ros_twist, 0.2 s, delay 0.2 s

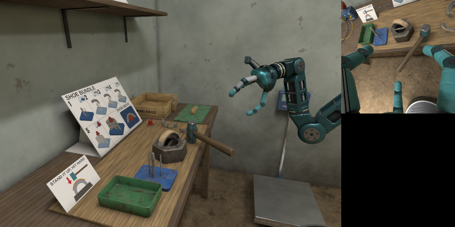R 555 -72 258, 74 5 -67, -51 -61 -61, 109, tips 0 -63 153, 54 31 153, -54 31 153. Base. Camera 783 730 501, 3 -94 -35, -100 -3 -2

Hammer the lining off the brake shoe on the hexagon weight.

twist: {linear: {x: 0.001, y: -0.001, z: -0.096}, angular: {x: 0.00, y: 0.00, z: 0.00}}
gripper: {position: 0.109}
thumb: {thumb_x: 0.000, thumb_y: 0.000, thumb_z: 0.000}
index: {index_x: 0.000, index_y: 0.000, index_z: 0.000}
middle: {middle_x: 0.000, middle_y: 0.000, middle_z: 0.000}
cmd_vel: {linear: {x: 0.000, y: 0.000}, angular: {z: 0.00}}
